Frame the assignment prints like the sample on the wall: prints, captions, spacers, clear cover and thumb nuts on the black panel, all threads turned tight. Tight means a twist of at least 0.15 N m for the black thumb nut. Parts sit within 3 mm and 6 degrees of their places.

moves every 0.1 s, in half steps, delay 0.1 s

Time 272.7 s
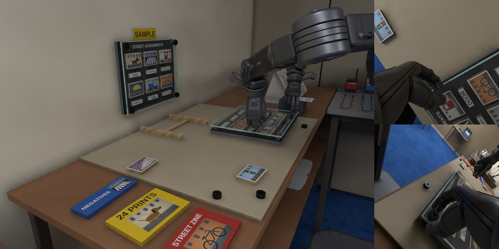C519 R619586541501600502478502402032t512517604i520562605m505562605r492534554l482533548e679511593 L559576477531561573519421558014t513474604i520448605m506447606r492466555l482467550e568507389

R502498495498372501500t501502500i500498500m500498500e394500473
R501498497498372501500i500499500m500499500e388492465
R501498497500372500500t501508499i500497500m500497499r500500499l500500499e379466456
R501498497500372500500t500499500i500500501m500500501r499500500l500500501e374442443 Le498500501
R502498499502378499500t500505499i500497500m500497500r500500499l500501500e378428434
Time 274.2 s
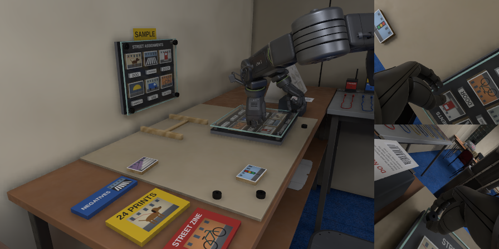C519 R618586540500600500592500460019t513524605i520555605m505555605r492534556l482533550e646500580 L559576477531561573519421558014t513474604i520448605m506447606r492466555l482467550e568506389

R503502501500520500500t500506498i499499499m500498499r500500499l500500499
R504502500500558500500t501512496i499496499m500496498r500500497l501500498
R504500500500594500500t501511497i500497499e558506537
R504500500500616500500t501511497i500497499l501500498e589520552
R504500500500626500500t502513496i500496499m499495498r500500498l501500498e607534553 Le501506502
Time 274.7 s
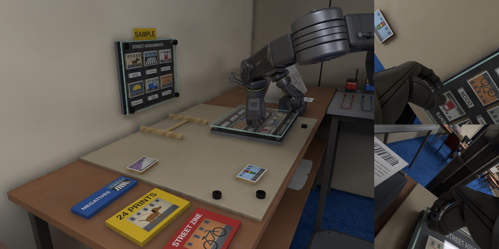C519 R618587540500600501568501427016t512526604i520553604m506554604r492534553l483533548e653501585 L559576477531560573519420558014t513474604i520448605m506447606r492466555l482467550e568506389

R504500500500630500500t503514496r500500498
R504500500498630501500t503516495i499495499m499494498r500500498l500500498
R503498501498630501500t503517495m500493498r500500498l500500498e609510532
R503498501498628501500i499494499r500500498l500500498e607514524 Le499502503
R503498501498624501500i499493498m500492497r500500498l500500498e600518517 Le499502503
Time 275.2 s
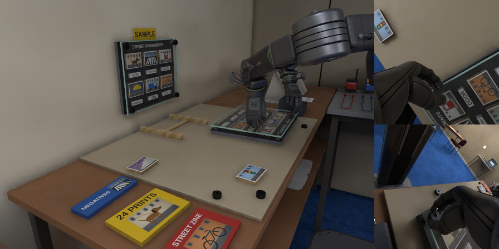C519 R619587540501600502485502401014t512527604i520553605m505555605r492534550l483533545e675505593 L559576477531560573519420558014t513474604i520448605m506447606r492466555l482467550e568507389

R502498499498614501500t503515495r500500498e586522510
R502500499497598503500
R504500498497590503500
R504500498499590503500m499490497r499501499l500501499
R504500498498598501500
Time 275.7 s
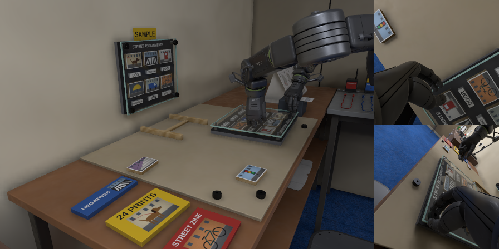C519 R619587540502600501425502434014t512528604i520554605m505555605r492534548l482533544e689509594 L559576477531560573519420558014t513474604i520448605m506447606r492466555l482467550e568507389

R502500499499610503500
R501498502500600504500t502507498i499496499m500495498
R501496502500568504500t501500500i501500500m501500500r501499500l500499501
R501494502500514504500t500499500i500501500m501501500
R501494502500454500500t500499500i500501500m500501500
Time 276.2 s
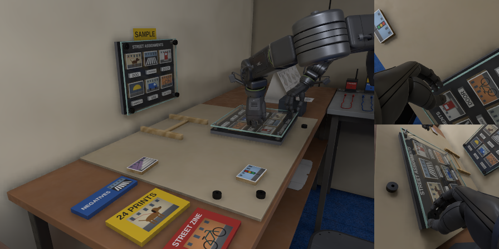C519 R619586540501600500402501483017t512526604i521555605m505556605r492534548l482533544e694519593 L559576477531561573519421558014t513474604i520448605m506447606r492466555l482467550e568507389

R502494499500414500500t500498500i499502500m500502500
R500494500498400501500t500497500i500502500m500502500e464434507
R498494501499404503500t500492500i500506500m500506500r499500503l501500501
R495494504500416504500m500506500l500501503e460462503
R497494503499416503500i500503500m500504500r499501505l500500503
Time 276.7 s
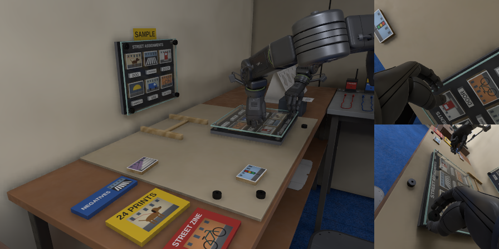C519 R619586540501600501429502429029t512520604i520561605m505562605r492533550l482533545e689508594 L559576477531561573519421558014t513474604i520448605m506447606r492466555l482467550e568508389

R500496500498404501500t500497500m500499500
R500498496498390501500l501499502
R499496494496380502500r500500502
R499496494496374500500
R500496496497372499500l500500501e397510476
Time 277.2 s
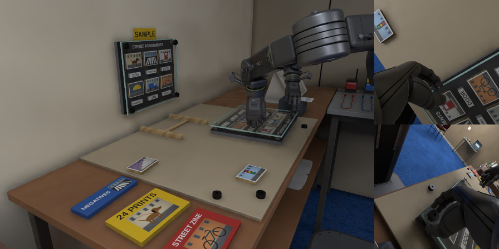C519 R619586540500600501496501400032t512517604i520562605m505562605r491534554l482532548e677511593 L559576477531561573519421558014t513474604i520448605m506447606r492466555l482467550e568507389

R500496496497370499500t501501500m500499500r500500501l500501502e390496470
R500498496498370501500t501506499i499497499m500497499l500501501e384476462
R501498497500372500500t500502500i500498500m500498500e375450451
R502498499500372500500t500503500i500498500m500498500e373432436
R503498501502394499500t501508499i500496500m500496499r500500498l500500499e396430439
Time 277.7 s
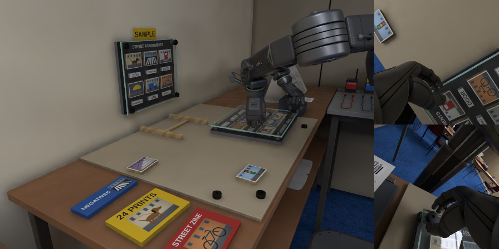C519 R618586540500600499576500435027t513520604i520560605m505559605r491534555l482533550e654506585 L559576477531561573519421558014t513474604i520448605m506447606r492466555l482467550e568507389

R503498501502430499500t500500501i500499500m500499500r501500500l500500501
Rt500506499i499497499m500496499r500500499l500500499
R503498503t499497501i500501501m500502501r500500501l500500501
hold
Rt500496501
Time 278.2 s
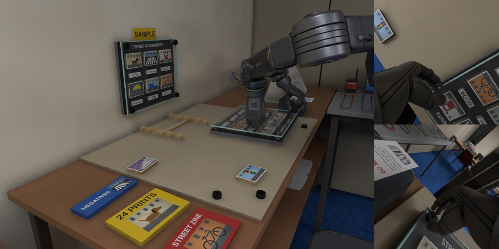C519 R619585540500600500592500461024t513521605i520558606m505558605r492534555l482533550e646500580 L559576477531561573519421558014t513474604i520448605m506447606r492466555l482467550e568508389

Rt500503500i500497500m500497500
R502504499t500506500i500493500m500495500
R503508501m500495500
Rt500503499i500498499m500499500
R504504500501508502500t501508497i499498498m500499498r500500499l501500499
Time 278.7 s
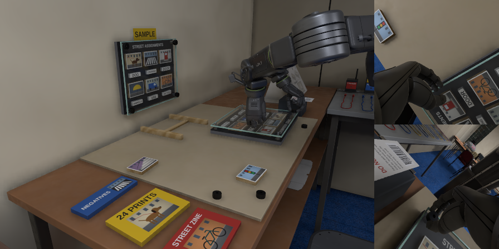C519 R618586540500600500592500460017t512524605i520553606m505554605r492534555l482533550e646501580 L559576477531561573519421558014t513474604i520448605m506447606r492466555l482467550e568508389

R504502500501540502500t501513496i499495498m500496498r500500497l501500498e523504516
R504500500500578500500t502516495i499494498m500495498e544502529
R504500500500608500500t502517495i499493498m500494498l501500498e572510544
R504500500498622501500i499493498m500493498r500500498l501500498e599532554
R504500500498628501500t503517495r500500498
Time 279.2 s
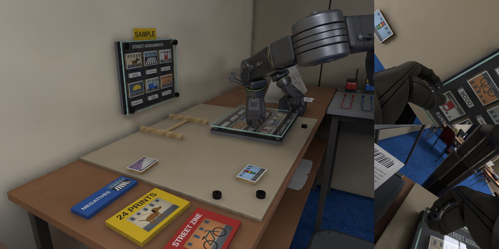C519 R619587540500600501561501421014t512526604i520552605m505553604r492534552l483533547e656502586 L559576477531560573519420558014t513474604i520448605m506447606r492466555l482467550e568507389

R503500501498630501500t503517494r500500498l500500498
R503500501498630501500m499493497r500500498l500500498e610516536
R503500501498628501500e609518528 Le499502503
R503500501498626501500r500500498l500500498e603516520
R503500501498620501500e593522513 Le499500503
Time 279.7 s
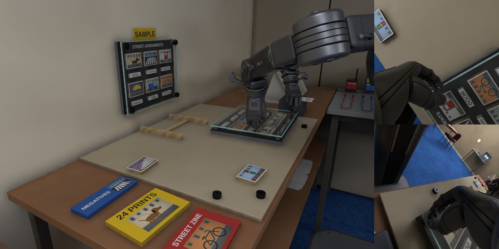C519 R619587540501600501477502403014t512527604i520552605m505554605r492534549l482533545e678506593 L559576477531560573519420558014t513474604i520448605m506447606r492466555l482467550e568507389

R503500501498606501500e578524507
R502500499498592501500
R502500499499588503500t503514495i498492497m500490496r500501499l500501499
R502500499499592503500
R503500501501604502500
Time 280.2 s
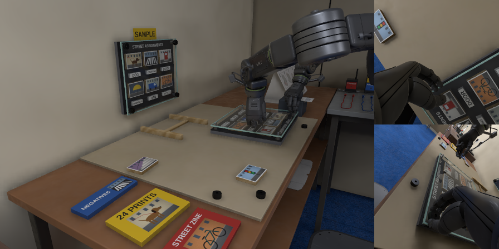C519 R619587540502600500421502439014t512527604i520552605m505554605r492534548l482534543e691511594 L559576477531561573519420558014t513474604i520448605m506447606r492466555l482467550e568507389

R501498502499610503500t503511497i499494499m500493498
R502496504500586504500t501504499i500498500m500497499
R500496504500546504500t500499500i500501500m499500500
R502496504501484502500t500499500m500501500
R503494501501432502500t500498500i500501500m500502500e490456507
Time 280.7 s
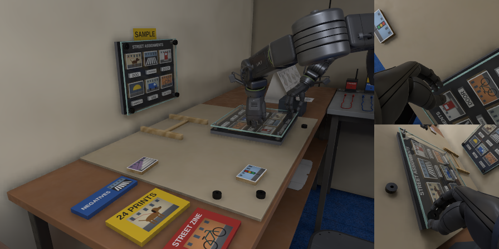C519 R619586540501600499402501480017t512526604i520555605m505556605r492535548l482534543e695519593 L559576477531561573519421558014t513474604i520448605m506447606r492466555l482467550e568507389

R501494502501404502500t500498500i500502500m500502500
R499494503499400503500t500493500i500505500m500505500r500500501l500500501
R497494503499410503500t500493500i500506499m500506499l500499503e458456504
R497494503499416503500i500504500m500505500r500499505
R498496501501410502500t501497500m500501500r500499504l500499505
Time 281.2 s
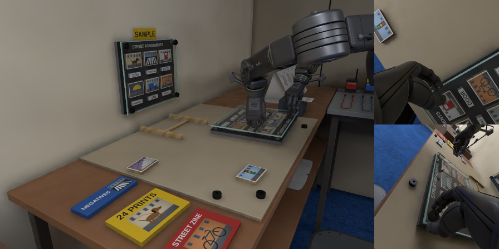C519 R619586540501600501433501426031t512519604i520562605m505563605r492534549l482533545e689508594 L559576477531561573519421558014t513474604i520448605m506447606r492466555l482467550e568508389

R499496498498396501500
R500496496498384501500m500498500r500500502
R499496494496376500500
R499496494496374502500r500500502l501500501e406514481
R500498496497372499500t500502500i500497500m500498500r499500502e394502473
